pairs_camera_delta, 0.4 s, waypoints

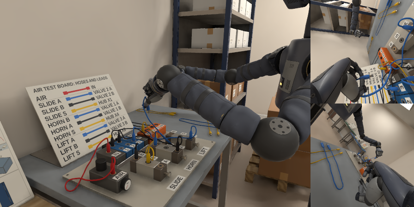R 136 -28 1273, -21 96 -18, 6 -17 -98, 15, tips 17 26 106, 17 68 108, 7 44 74, -10 40 66, -22 39 60. L -36 5 849, -62 58 53, -34 41 -85, 0, tips 16 -35 107, 19 -55 109, 7 -45 63, -10 -43 56, -22 -42 50. Base. Camera 1251, 0 -97 -25

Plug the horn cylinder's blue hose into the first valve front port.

R: position x=-18 y=+17 z=+66 rotation rx=+18.2 ry=+14.3 rz=-9.0 grip=-1 index index_x=+0 index_y=-1 index_z=+0 middle middle_x=+0 middle_y=+0 middle_z=-1 ring ring_x=+0 ring_y=+0 ring_z=+0 little little_x=+0 little_y=+0 little_z=+0 | L: position x=-75 y=+27 z=-53 rotation rx=-5.0 ry=-25.2 rz=+0.3 grip=-1 thumb thumb_x=+4 thumb_y=-21 thumb_z=-13 index index_x=+5 index_y=+21 index_z=-16 middle middle_x=+0 middle_y=+0 middle_z=+0 ring ring_x=+0 ring_y=+0 ring_z=+0 little little_x=+0 little_y=+0 little_z=+0 | base forward=+0 left=+0 turn_left=+0.0
